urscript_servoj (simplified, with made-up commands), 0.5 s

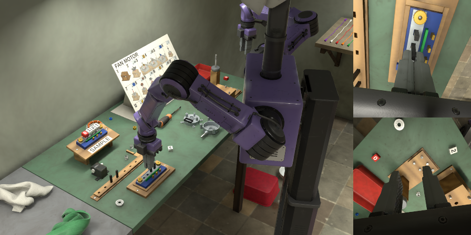R joints 67 137 101 96 75 101 74, 126 -704 1041, 0 0 -100, -56 83 0, 32. L joints 127 -4 30 100 -26 -43 129, 459 44 891, 0 0 -100, -90 43 0, 5. Torso joints 784. Base. Camera 159 1236 1916, 13 -82 -55, -99 -15 -1
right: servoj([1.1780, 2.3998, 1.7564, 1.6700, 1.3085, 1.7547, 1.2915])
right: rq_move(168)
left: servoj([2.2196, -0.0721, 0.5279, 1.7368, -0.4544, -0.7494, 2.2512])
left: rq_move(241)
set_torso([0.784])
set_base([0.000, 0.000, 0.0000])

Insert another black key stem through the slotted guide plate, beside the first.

left: servoj([2.2064, -0.0813, 0.5204, 1.7306, -0.4601, -0.7348, 2.2491])
left: rq_move(255)
set_base([0.000, 0.000, -0.0002])
